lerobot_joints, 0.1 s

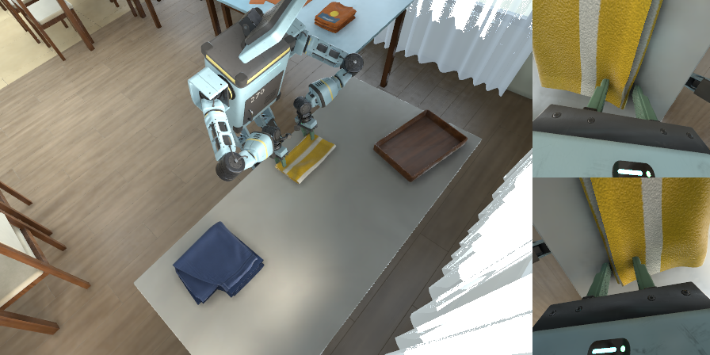R joints 94 35 -118 133 -135 76 18, 299 -134 18, 19 0 -98, 98 1 19, 40. L joints 89 28 -111 129 -133 82 19, 298 90 18, 19 0 -98, -98 0 -19, 42. Torso joints 470. Base. Camera 1017 -766 1404, -43 32 -84, 72 69 -11
{"right_j1.pos": 94.1, "right_j2.pos": 34.7, "right_j3.pos": -118.0, "right_j4.pos": 132.6, "right_j5.pos": -135.0, "right_j6.pos": 76.1, "right_j7.pos": 18.3, "right_grip.pos": 36, "left_j1.pos": 88.5, "left_j2.pos": 27.8, "left_j3.pos": -111.0, "left_j4.pos": 128.7, "left_j5.pos": -133.1, "left_j6.pos": 82.2, "left_j7.pos": 19.1, "left_grip.pos": 39, "t1.pos": 470.2, "forward.pos": 0.0, "left.pos": 0.0, "turn_left.pos": 0.0}

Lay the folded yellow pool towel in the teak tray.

{"right_j1.pos": 93.7, "right_j2.pos": 35.0, "right_j3.pos": -118.4, "right_j4.pos": 132.6, "right_j5.pos": -138.3, "right_j6.pos": 76.3, "right_j7.pos": 19.1, "right_grip.pos": 31, "left_j1.pos": 88.3, "left_j2.pos": 27.4, "left_j3.pos": -111.7, "left_j4.pos": 128.2, "left_j5.pos": -136.0, "left_j6.pos": 82.7, "left_j7.pos": 19.8, "left_grip.pos": 37, "t1.pos": 469.6, "forward.pos": 0.1, "left.pos": 0.1, "turn_left.pos": 0.0}
